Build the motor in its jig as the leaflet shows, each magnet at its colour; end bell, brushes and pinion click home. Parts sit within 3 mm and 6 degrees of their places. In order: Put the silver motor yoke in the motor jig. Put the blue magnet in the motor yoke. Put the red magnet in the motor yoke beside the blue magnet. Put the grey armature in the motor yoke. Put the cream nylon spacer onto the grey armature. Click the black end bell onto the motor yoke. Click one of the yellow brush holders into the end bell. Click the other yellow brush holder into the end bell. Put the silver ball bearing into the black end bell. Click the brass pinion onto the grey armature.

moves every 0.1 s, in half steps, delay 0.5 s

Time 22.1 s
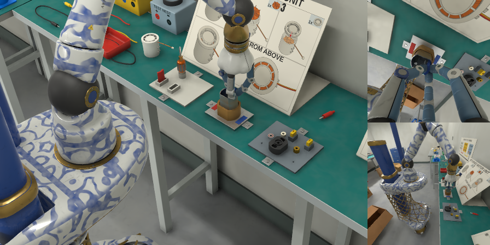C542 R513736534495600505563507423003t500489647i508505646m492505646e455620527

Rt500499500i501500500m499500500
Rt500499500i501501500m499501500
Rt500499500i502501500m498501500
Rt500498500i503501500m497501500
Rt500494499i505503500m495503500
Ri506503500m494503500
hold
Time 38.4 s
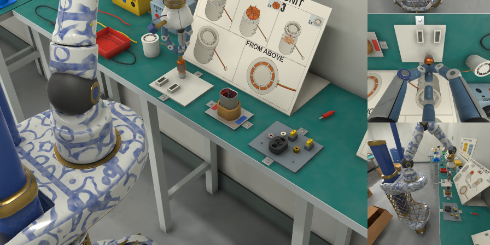C542 R479733582500600500476500597002t500492647i508505647m492504647e440618532

hold
R500486498
R501472496
R509458488
R520452474
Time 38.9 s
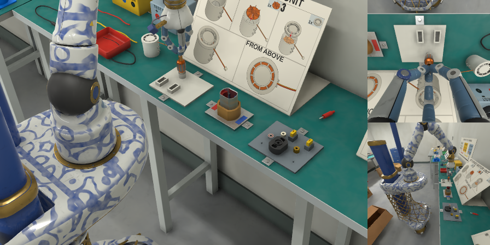C542 R479733582500600500476500597000t500493646i508504647m493504647e440618532

R535454452t500507497i491496496m509495495
R547460434t500508496i490495495m510494494
R553468426m511494494
R556472422498500500500i490494494
R556476422
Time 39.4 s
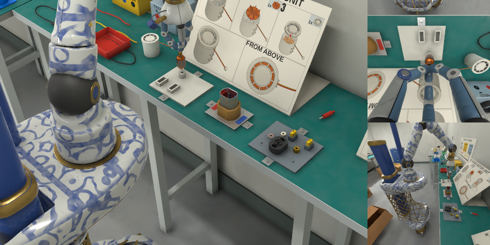C542 R479727581500600500476500597001t500493647i508504646m493504647e439616529

R558476421
R556476422
R553480424
R549490433
R540500445
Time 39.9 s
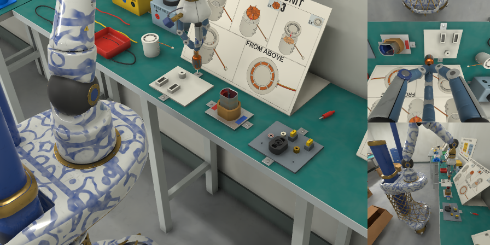C542 R492717563500600500475500597000t500494647i508505647m493504647e441611517

R523516468
R509532488
R502536498
R500530500
R498518500
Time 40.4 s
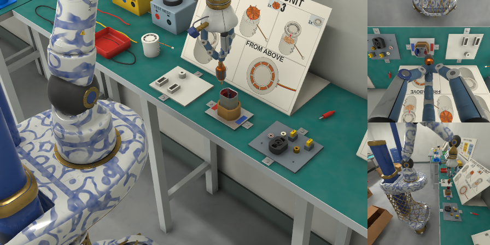C542 R507712542500600501475499597000t500493647i508504647m493504647e444609510

hold
R500498500i489495494
hold
hold
R500502500502500500500
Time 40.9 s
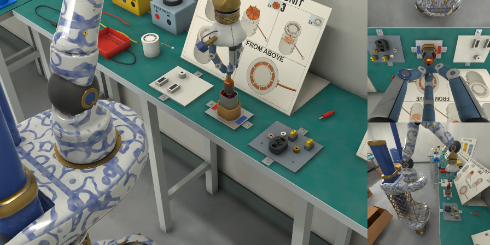C542 R510719538500600500475500597000t500494647i508504647m493504647e448611512

R502504498
R500508498502500500500
R500510500
R500508500
R500508500
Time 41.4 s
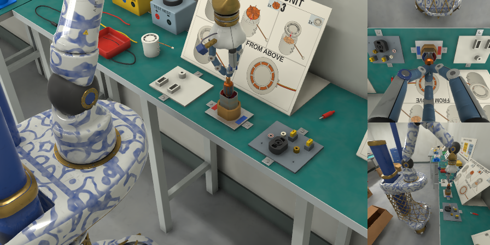C542 R510720538500600500476500597000t500494647i508505647m493504647e448611512

R500510500e502504511
R500510500
R500510500
R498510498
R500510500
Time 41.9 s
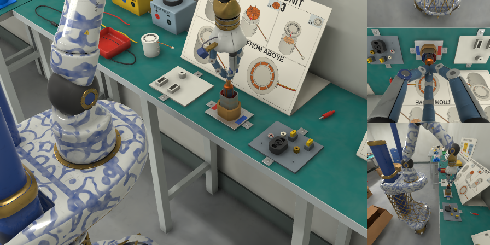C542 R510723538499600501476498597000t500494647i508505647m493504647e449612513

R500508500
R500508500
R500510500
R500510500
R500510500
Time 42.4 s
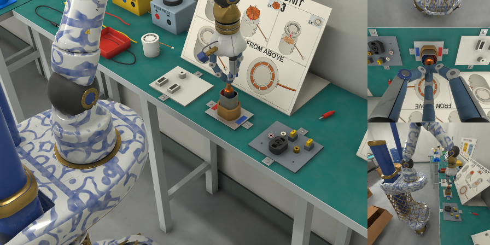C542 R510726538499600501476498597000t500494647i508505647m493504647e450612515

R500508500
R500508498
R500510498
R500510500
hold
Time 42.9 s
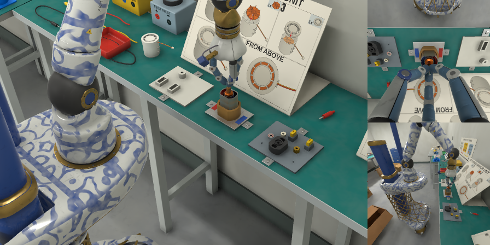C542 R510729538499600501476498597000t500494647i508505647m493504647e452613516

hold
hold
R500500500t500504498i494498497m505497497
Rt500501500i499500500m501500500
Rt500499500i501500500m499500500
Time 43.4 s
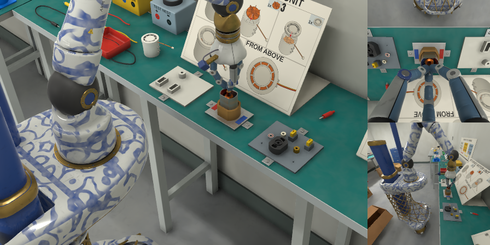C542 R510732538499600501476498597000t500494647i508505647m493504647e453614517

Rt500498500i502501500m499501500
Rt500497499m498501499
Rt500497500i502501500m498501500
Rt500491500i507504500m493504500
Ri506503500m494503500
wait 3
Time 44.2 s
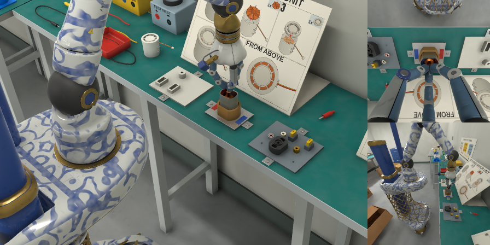C542 R510732538499600502476498597004t500491647i510506647m491505647e453614517

hold
hold
hold
R500492500
R500480500
R502466498
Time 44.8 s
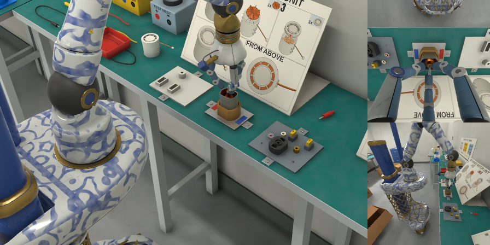C542 R510732538499600502476498597020t500482647i516509647m484509647e453614517

R506452493500504502500
R520458484500508500500
R541486470500512500500
R560518458498516500500
R568542451498518500500
R571552448498520500500
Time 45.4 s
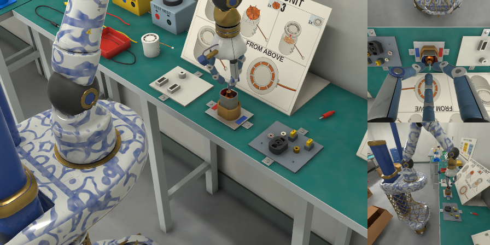C542 R511726537499600502476498597020t500482647i516509647m484509647e451613515

R573558446498522498500
R570560450498522498500e567548512
R566556451500520498500e564550508
R554548458500516498500
R537538471498512498500
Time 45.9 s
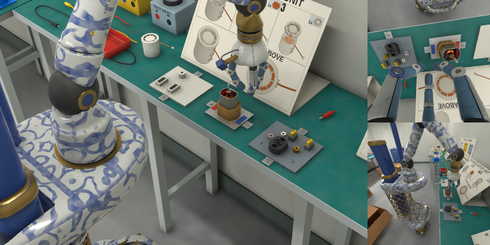C542 R524728527499600501490499600020t500482647i516509647m484509647e458616515

R519522486
R509508496500502498500
R502502498
hold
hold
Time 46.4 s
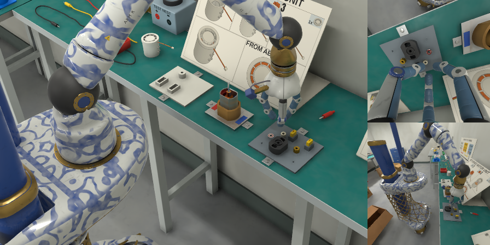C542 R542743514499600500508500600020t500482647i516509647m484509647e477629517

R500508500t500506500i494497500m505497500
R500518502
R500522502t500506500m505497500
R500520502t500506497i491495495m509495495
R500518500t500501499i498499499m502499499
R500514500
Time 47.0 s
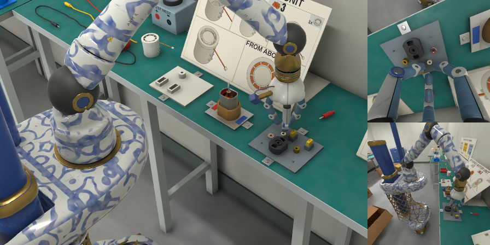C542 R544745513500600500510500599020t500482647i516509647m484509647e480632517

R500508502t500498502
Rt500499501m499501501
hold
hold
hold
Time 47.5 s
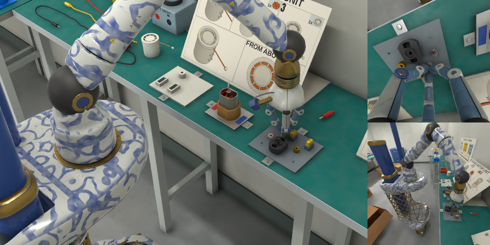C542 R544751514500600500510500599001t500491645i507504645m493504645e482634518

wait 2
R500504500
R500508500
R500508500
R500508498
R500500500i501500501
R500498500i501500501
hold
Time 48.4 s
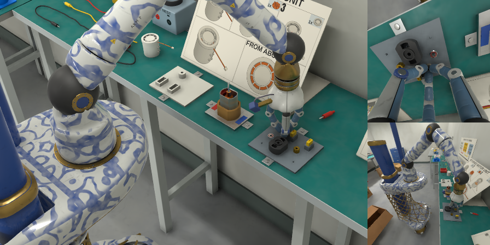C542 R544752514500600500510500599005t500489647i509505646m491506646e483635518

hold
hold
hold
R498500508
R496500518
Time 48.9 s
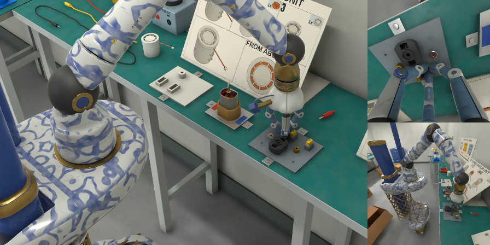C542 R544753514500600500510500599006t500489646i509505647m491506646e483636518

R495502522
R495502522
R495500522
R495500522
R495500522
R496500518
R497502512
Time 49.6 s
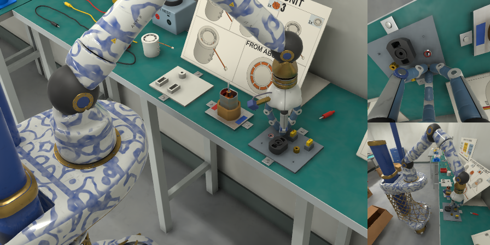C542 R543753517500600500510500599006t500489646i510505647m491506646e482636519

hold
R500500500
Rt500501501
R500498500
R500486500
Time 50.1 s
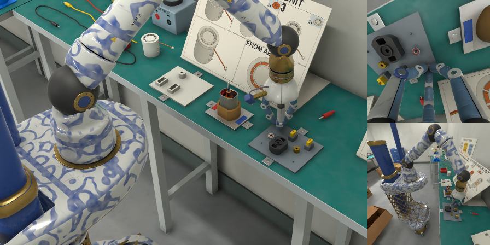C542 R542753523500600500510500599006t500489646i510505647m491506646e481636522

R500472500
R500456500t500500499
R500448500t500499499
R500456500
R500470500
R500486500
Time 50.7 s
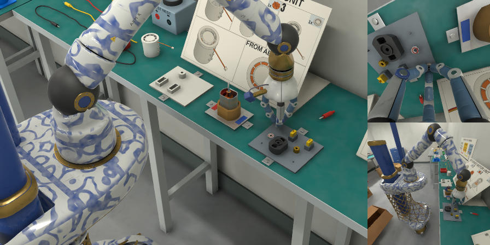C542 R542751523500600500510500599006t500490647i510505647m491506646e480635522

R500496500
hold
hold
Rt500497502i503502501m497502502
Rt500480506i518510505m482510506
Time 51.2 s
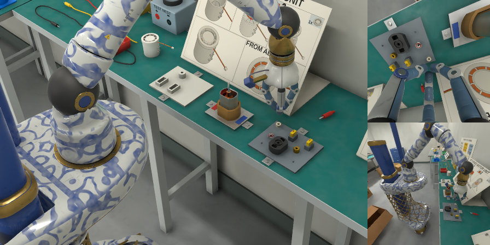C542 R542740523500600500510500599006t500489646i510505647m491506646e476630520

Rt500458506i540523506m460523506
Rt500443501i553531500m447530500
Rt500449495i546527495m454526495
hold
Rt500486495m487507495
Rt500495498
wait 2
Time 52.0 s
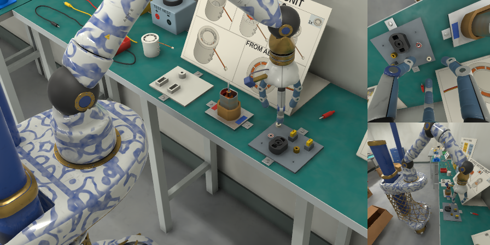C542 R542740523500600500510500599083t500450653i543525654m457525654e476629520

R500496500t500511500i495497500m505498500
R500496500500502500500t500513500i490494500m510495500
R500500500500510500500m510495500
R500504500500518500500t500507499i492495499m509495499
R500508500500522500500t500506500i492495499m509495500
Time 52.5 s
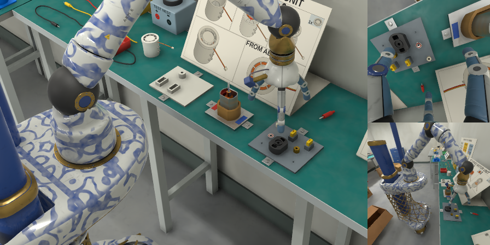C542 R542740523500600500510500599142t500418647i571541647m429540647e476629520

R500508500500524500500t500505500i491495500m510494500
R500508500500524500500t500505500i490495500m510494500
R500508500500524500500t500506500i490494500m510494500
R500508500500524500500t500507500i490495500m510494500e499508512
R500506500502524500500t500508500i490494500m510494500e499506512
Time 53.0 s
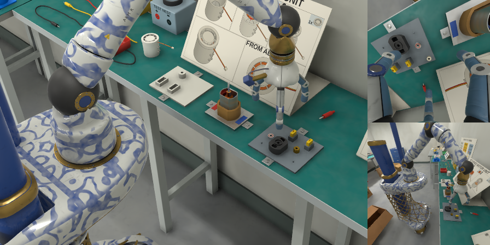C542 R542740523500600500517500598122t500431647i560535647m440535647e475630521

R500506500502522500500t500508500i490494497m510494496
R500508500500522500500t500508500i490494493m510494492
R500508500500524500500t500508500i490494489m510494488
R500506500500524500500t500509499i489494488m510494489
R500506500500524500500t500511493i490494492m510494493
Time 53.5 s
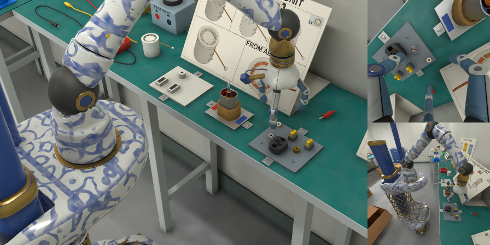C542 R542742523500600499540500592094t500440647i546527647m455526647e476631523

R500508500500524498500t500512490i490494496m510495497
R500508500500524498500t500512488i492495499m505497499
R500508500500522500500t500511492i495497500m505497500
R500508500500522500500t500509495i496498500m504498500
R500508500500524500500t500507498
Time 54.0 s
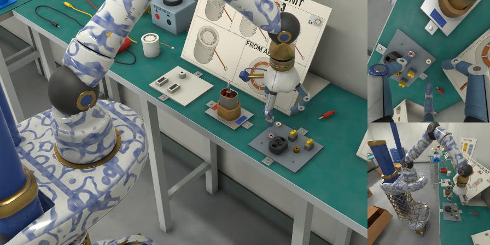C542 R542744523500600500560500580061t500453647i530517636m471517635e476633526

R500508500500518500500t500505500m502499500
R500508500500512500500t500505500
R500508500t500502500
R500506500t500504498i496497497m504497497
Rt500502500i499500500m500499500
